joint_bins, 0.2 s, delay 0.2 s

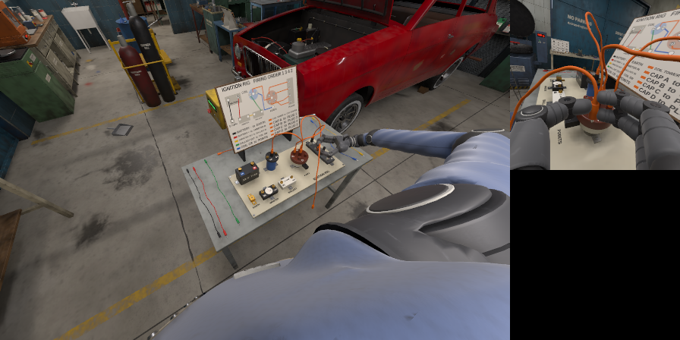R joints 23 76 -59 65 -12 81 124, 621 -689 1001, 36 92 -16, 93 -34 13, 5, tips 0 -16 158, 15 11 160, -15 13 160. Torso joints 915. Base. Camera 122 -44 1723, 56 -26 -79, -43 -90 -1

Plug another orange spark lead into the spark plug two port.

121 117 147 107 145 134 158 0 128 128 128 128 128 128 128 128 128 129 128 128 128
